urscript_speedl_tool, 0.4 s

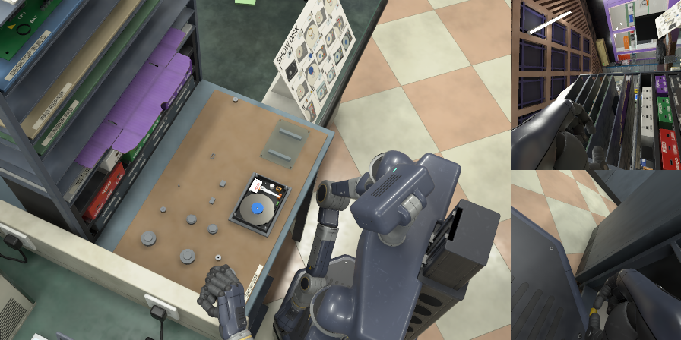R 165 2072 514, -11 99 8, -57 1 -82, 1, tips 17 34 107, 19 55 109, 6 44 64, -10 41 58, -22 41 53. L -79 1197 390, -78 24 58, -35 60 -72, 10, tips 17 -29 106, 18 -65 107, 6 -43 74, -10 -40 66, -21 -39 60. Base. Camera 2359, 2 88 48, 100 -3 0

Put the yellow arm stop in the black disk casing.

speedl(in_tool([0.019, -0.031, -0.084, 0.00, -0.32, 0.09]), a=5) # right
rq_move(254) # right
set_thumb([0.000, 0.000, 0.000]) # right
set_index([0.000, 0.000, 0.000]) # right
set_middle([0.000, 0.000, 0.000]) # right
set_ring([0.000, 0.000, 0.000]) # right
set_little([0.000, 0.000, 0.000]) # right
speedl(in_tool([0.000, 0.000, 0.000, 0.00, 0.00, 0.00]), a=5) # left
rq_move(229) # left
set_thumb([0.000, 0.000, 0.000]) # left
set_index([0.000, 0.000, 0.000]) # left
set_middle([0.000, 0.000, 0.000]) # left
set_ring([0.000, 0.000, 0.000]) # left
set_little([0.000, 0.000, 0.000]) # left
set_base([0.000, 0.000, 0.000])
